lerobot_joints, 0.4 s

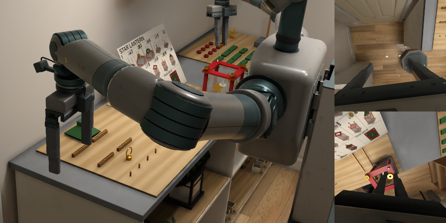R joints 93 81 -86 62 -89 105 -162, 439 -775 264, -14 11 -98, -61 -79 0, 24. L joints -7 112 18 118 114 -88 33, 426 475 392, 0 0 -100, 0 -100 0, 128. Torso joints 786. Base. Camera -131 1378 1068, 31 -83 -47, -92 -38 8
{"right_j1.pos": 92.6, "right_j2.pos": 81.3, "right_j3.pos": -86.3, "right_j4.pos": 61.5, "right_j5.pos": -89.3, "right_j6.pos": 105.2, "right_j7.pos": -161.7, "right_grip.pos": 19, "left_j1.pos": -7.5, "left_j2.pos": 112.2, "left_j3.pos": 18.3, "left_j4.pos": 117.8, "left_j5.pos": 114.1, "left_j6.pos": -88.3, "left_j7.pos": 32.5, "left_grip.pos": 100, "t1.pos": 786.3, "forward.pos": 0.0, "left.pos": 0.0, "turn_left.pos": 0.0}

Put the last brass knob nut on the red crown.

{"right_j1.pos": 91.6, "right_j2.pos": 81.3, "right_j3.pos": -86.6, "right_j4.pos": 61.8, "right_j5.pos": -89.1, "right_j6.pos": 103.8, "right_j7.pos": -161.7, "right_grip.pos": 15, "left_j1.pos": -7.5, "left_j2.pos": 112.2, "left_j3.pos": 18.3, "left_j4.pos": 117.8, "left_j5.pos": 114.1, "left_j6.pos": -88.3, "left_j7.pos": 32.5, "left_grip.pos": 100, "t1.pos": 786.4, "forward.pos": -0.2, "left.pos": 0.0, "turn_left.pos": 0.0}
